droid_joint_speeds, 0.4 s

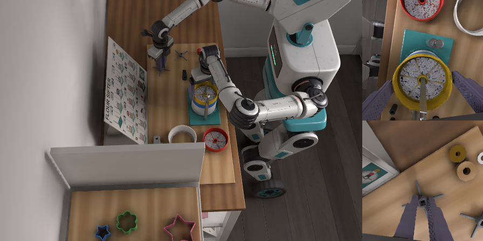R joints 100 17 -122 56 -65 72 -108, 601 -176 30, 0 0 -100, -64 -77 0, 19. L joints 109 21 -101 101 107 -82 7, 414 48 132, 0 0 -100, 94 33 0, 117. Torso joints 328. Base. Camera 602 1020 1569, -5 -50 -86, -100 5 2

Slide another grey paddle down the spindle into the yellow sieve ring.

[0.03, 0.01, 0.01, 0.02, 0.00, 0.03, 0.01, 1.00, 0.03, 0.00, 0.03, -0.01, 0.03, -0.04, -0.01, 0.06, 0.000, 0.000, 0.000, 0.000]
